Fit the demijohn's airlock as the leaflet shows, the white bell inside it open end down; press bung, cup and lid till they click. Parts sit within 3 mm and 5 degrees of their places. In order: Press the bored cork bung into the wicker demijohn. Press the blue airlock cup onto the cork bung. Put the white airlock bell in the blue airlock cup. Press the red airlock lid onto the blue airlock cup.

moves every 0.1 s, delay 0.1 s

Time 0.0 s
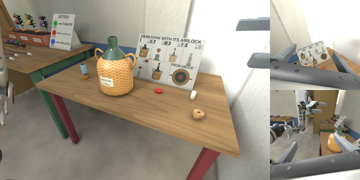C535 R544511308407507537534473590110e591569251 L476486352573507568559543432110e404547316

hold
B504500503
B515500512
B530501524
L500501502 B543501534
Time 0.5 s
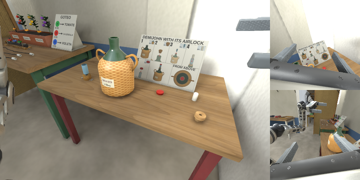C535 R544511308407507537534473590110e591570249 L476486352573507568559544432110e405547315

R500501502 B552502541
B557502546
R499500501 B557502547
B554502543
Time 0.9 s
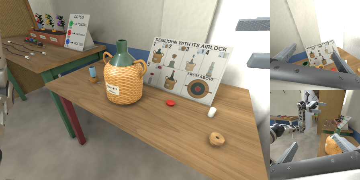C535 R544511308407507537534473590110e590569246 L476486352573507568559543432110e404547314

B546502537
B535502529
B521501518
R500499498 L500499499 B508500507
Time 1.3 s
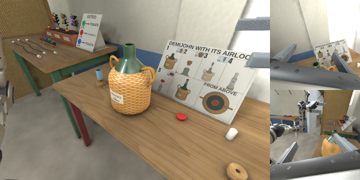C535 R544511308407507537534474590110e590569249 L476486352573507568559543432110e404547315

hold
hold
hold
hold
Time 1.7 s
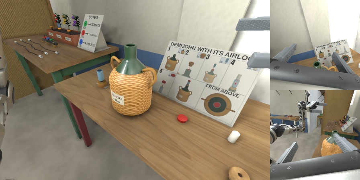C535 R544511308407507537534473590110e591569251 L476486353573507568559543432110e404547316

R499499498 L502501500500501500462
R493497491497500497500 L511508497498505502500
R487493482493501494500 L522516495496509504500
R481490474491501491500 L531521492494512505500
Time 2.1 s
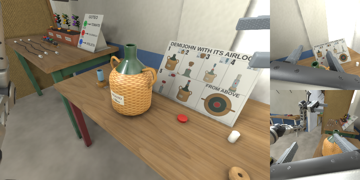C535 R542510305408511537533475591110e592568251 L480489352576510564555543428072e405548316

R477488468489501489500 L536526490493514506500
R475488466488502488500 L538529488493514507500
R475488466488503488500e508461509 L539531486493514507500
R475488466488504488500 L539532485493514507500
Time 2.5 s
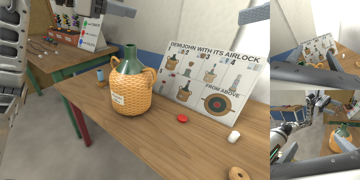C535 R532505291413533536533486593110e598556252 L496500347586523545534539415072e410549319

R475488467488505489500 L538533484494514508500e524509511
R477489467489505489500 L536533482494513508500e524509510
R478490469490505490500 L536534482494511508500e524508509
R481491475491505492500 L534534481494510508500e525508508
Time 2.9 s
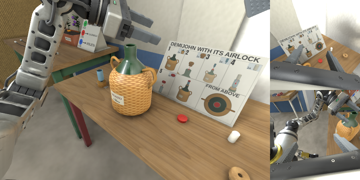C535 R521500276423553535538496592110e599536256 L513515340589537524512533406072e420553324

R487494482493504494500 L533534480494509508500
R494497490 L532534479495507508500
L531535478495506507500
R500500500 L530535477495505507500
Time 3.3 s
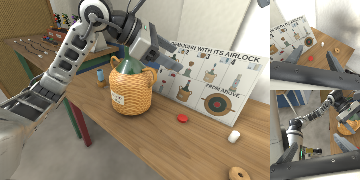C535 R516497269429562534543500590110e597522257 L528530330586550510496526403072e431556327

L529535476495504506500
L527535475495503506500
L526536475495502506500
L525535474495500505500
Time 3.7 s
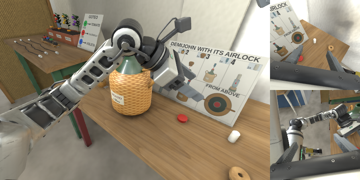C535 R516497269429561534542500591110e597522257 L540546320581558501488517402072e441561327

L524535473495499504500
L523535472495498504500
L522535472495497503500
L520535471496496503500
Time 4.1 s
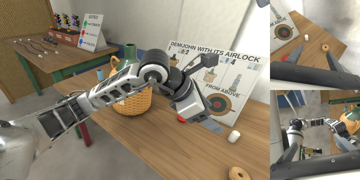C535 R516497269429561534542500591110e597522257 L551562307577564497489509401072e451568325

L518535470496495502500
L517533471496494501500
L515531472496493501500e517523479
L512525478497494501500
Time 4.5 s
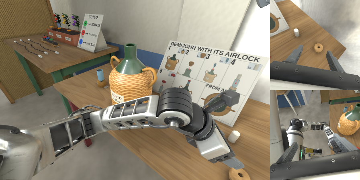C535 R516497269429561533542500591110e597522257 L559578295575566500498502400072e459577318

L508517485499496500500
L503509492499497500500
hold
L500500500
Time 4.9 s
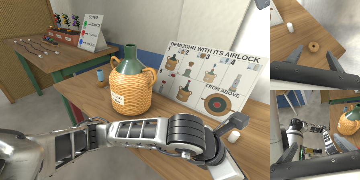C535 R516498269428561534542500591110e597522257 L562584289575566503504500400072e463584312

hold
L502501501501501500492
L508510501
L515520501500500500500
L519525502
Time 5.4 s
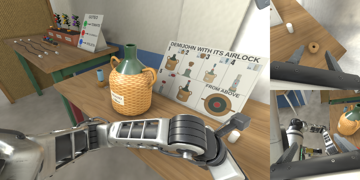C535 R516498269429561534542500591110e597522257 L564586289575566503503500400064e464584312

L520526502
L517522502
L512515501
L506508500
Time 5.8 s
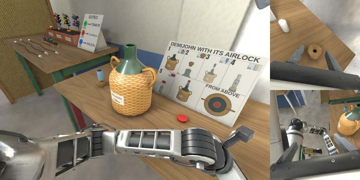C535 R516498269429561534542500591110e597522257 L572597290575566503503500400064e467587308

hold
L500500500
L500500500500500500460
L500500500500500500460
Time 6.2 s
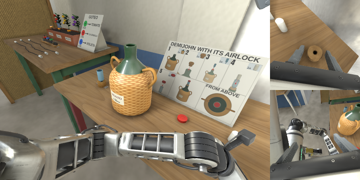C535 R516498269429561534542500591110e597522257 L574599290575566503503500400064e467587307

L500500500500500500460
L500499500500500500490
L500500500500500500490
L500500500500500500490
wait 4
L499488500
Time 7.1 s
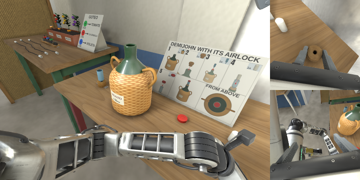C535 R516498269428561534542500591110e597522257 L574599290575566503503500400044e467587307

L498474502500499500500
L494464506
L489459511500499501500
L483459517500498502500
